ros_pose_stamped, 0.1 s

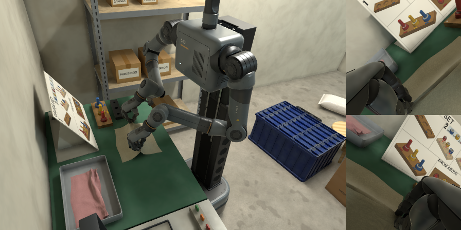R 369 -176 55, 1 -1 -100, 94 -34 1, 0, tips 17 30 123, 23 46 123, 6 43 122, -14 43 57. L 431 18 54, 0 1 -100, -94 33 0, 0, tips 17 -32 122, 23 -45 123, 6 -42 122, -14 -42 57. Base. Camera 796 788 915, -47 -63 -62, -82 56 5
right_pose: {position: {x: 0.3687, y: -0.1765, z: 0.0553}, orientation: {x: 0.818, y: 0.575, z: 0.003, w: 0.005}}
right_gripper: {position: 0.0000}
right_thumb: {thumb_x: 0.0170, thumb_y: 0.0301, thumb_z: 0.1227}
right_index: {index_x: 0.0234, index_y: 0.0459, index_z: 0.1232}
right_middle: {middle_x: 0.0056, middle_y: 0.0430, middle_z: 0.1222}
right_ring: {ring_x: -0.0136, ring_y: 0.0432, ring_z: 0.0567}
left_pose: {position: {x: 0.4312, y: 0.0184, z: 0.0543}, orientation: {x: -0.579, y: 0.815, z: 0.002, w: 0.003}}
left_gripper: {position: 0.0000}
left_thumb: {thumb_x: 0.0172, thumb_y: -0.0319, thumb_z: 0.1221}
left_index: {index_x: 0.0233, index_y: -0.0447, index_z: 0.1228}
left_middle: {middle_x: 0.0056, middle_y: -0.0418, middle_z: 0.1217}
left_ring: {ring_x: -0.0135, ring_y: -0.0425, ring_z: 0.0566}
base: {forward: 0.0000, left: 0.0000, turn_left: 0.000}

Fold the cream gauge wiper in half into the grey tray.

right_pose: {position: {x: 0.3722, y: -0.1729, z: 0.0692}, orientation: {x: 0.818, y: 0.576, z: 0.002, w: 0.006}}
right_thumb: {thumb_x: 0.0182, thumb_y: 0.0448, thumb_z: 0.1183}
right_index: {index_x: 0.0222, index_y: 0.0383, index_z: 0.1197}
right_middle: {middle_x: 0.0056, middle_y: 0.0377, middle_z: 0.1194}
right_ring: {ring_x: -0.0134, ring_y: 0.0424, ring_z: 0.0567}
left_pose: {position: {x: 0.4347, y: 0.0219, z: 0.0682}, orientation: {x: -0.579, y: 0.816, z: 0.002, w: 0.003}}
left_thumb: {thumb_x: 0.0181, thumb_y: -0.0439, thumb_z: 0.1183}
left_index: {index_x: 0.0232, index_y: -0.0385, index_z: 0.1194}
left_middle: {middle_x: 0.0056, middle_y: -0.0385, middle_z: 0.1196}
left_ring: {ring_x: -0.0133, ring_y: -0.0417, ring_z: 0.0570}
